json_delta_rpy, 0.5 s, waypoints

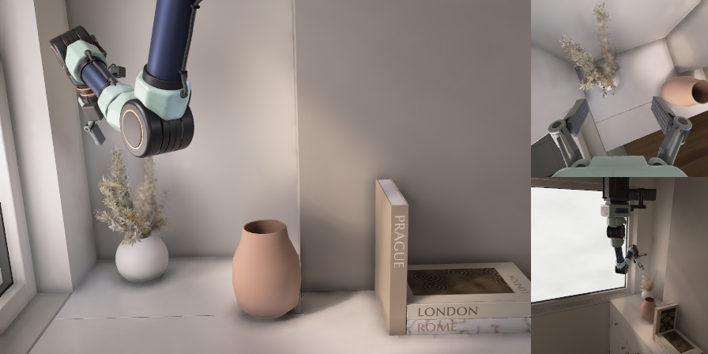R 395 235 362, 41 -22 -89, -30 -95 9, 96. Base. Camera -903 -125 630, 96 4 -27, 3 -100 -4

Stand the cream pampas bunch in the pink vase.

{"arm": {"position": {"x": 37.0, "y": 22.5, "z": -28.4}, "rotation": {"roll": 0.6, "pitch": 1.5, "yaw": 0.0}, "grip": 0.73}}
